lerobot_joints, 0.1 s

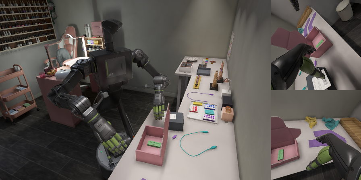R joints 74 45 -58 67 86 -66 23, 638 -262 243, -10 47 -88, 100 5 -9, 96, tips 15 -12 123, 21 106 124, 4 106 125, -13 107 122, -28 104 102. L joints 32 32 -35 118 40 -80 -7, 469 114 125, 20 11 -97, -62 79 -3, 94, tips 15 8 124, 21 -101 125, 4 -101 126, -12 -102 121, -28 -98 105. Torso joints 451. Base. Camera 1171 -463 774, -77 44 -46, 52 85 -5
{"right_j1.pos": 74.0, "right_j2.pos": 44.9, "right_j3.pos": -57.7, "right_j4.pos": 66.7, "right_j5.pos": 86.2, "right_j6.pos": -65.7, "right_j7.pos": 22.8, "right_grip.pos": 100, "right_thumb_x.pos": 15.0, "right_thumb_y.pos": -12.1, "right_thumb_z.pos": 123.1, "right_index_x.pos": 21.1, "right_index_y.pos": 105.7, "right_index_z.pos": 124.2, "right_middle_x.pos": 4.0, "right_middle_y.pos": 106.3, "right_middle_z.pos": 125.3, "right_ring_x.pos": -12.5, "right_ring_y.pos": 106.7, "right_ring_z.pos": 121.6, "right_little_x.pos": -28.1, "right_little_y.pos": 104.4, "right_little_z.pos": 102.2, "left_j1.pos": 31.8, "left_j2.pos": 32.2, "left_j3.pos": -35.1, "left_j4.pos": 118.0, "left_j5.pos": 40.4, "left_j6.pos": -79.5, "left_j7.pos": -6.8, "left_grip.pos": 98, "left_thumb_x.pos": 14.9, "left_thumb_y.pos": 7.8, "left_thumb_z.pos": 124.2, "left_index_x.pos": 20.8, "left_index_y.pos": -100.9, "left_index_z.pos": 125.3, "left_middle_x.pos": 3.7, "left_middle_y.pos": -100.7, "left_middle_z.pos": 125.6, "left_ring_x.pos": -12.3, "left_ring_y.pos": -101.8, "left_ring_z.pos": 121.4, "left_little_x.pos": -27.6, "left_little_y.pos": -98.4, "left_little_z.pos": 105.4, "t1.pos": 451.2, "forward.pos": 0.0, "left.pos": 0.0, "turn_left.pos": 0.0}

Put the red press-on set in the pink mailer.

{"right_j1.pos": 74.0, "right_j2.pos": 44.9, "right_j3.pos": -57.8, "right_j4.pos": 66.7, "right_j5.pos": 86.1, "right_j6.pos": -65.7, "right_j7.pos": 22.8, "right_grip.pos": 100, "right_thumb_x.pos": 14.9, "right_thumb_y.pos": -12.0, "right_thumb_z.pos": 123.1, "right_index_x.pos": 21.1, "right_index_y.pos": 105.6, "right_index_z.pos": 124.3, "right_middle_x.pos": 3.9, "right_middle_y.pos": 106.3, "right_middle_z.pos": 125.3, "right_ring_x.pos": -12.6, "right_ring_y.pos": 106.7, "right_ring_z.pos": 121.6, "right_little_x.pos": -28.2, "right_little_y.pos": 104.3, "right_little_z.pos": 102.2, "left_j1.pos": 26.7, "left_j2.pos": 41.0, "left_j3.pos": -29.6, "left_j4.pos": 121.4, "left_j5.pos": 48.9, "left_j6.pos": -77.1, "left_j7.pos": -10.4, "left_grip.pos": 97, "left_thumb_x.pos": 15.0, "left_thumb_y.pos": 7.9, "left_thumb_z.pos": 124.8, "left_index_x.pos": 20.8, "left_index_y.pos": -101.1, "left_index_z.pos": 125.2, "left_middle_x.pos": 3.8, "left_middle_y.pos": -100.7, "left_middle_z.pos": 125.5, "left_ring_x.pos": -12.3, "left_ring_y.pos": -101.3, "left_ring_z.pos": 121.3, "left_little_x.pos": -27.8, "left_little_y.pos": -100.1, "left_little_z.pos": 104.6, "t1.pos": 451.2, "forward.pos": 0.1, "left.pos": -0.1, "turn_left.pos": 0.0}
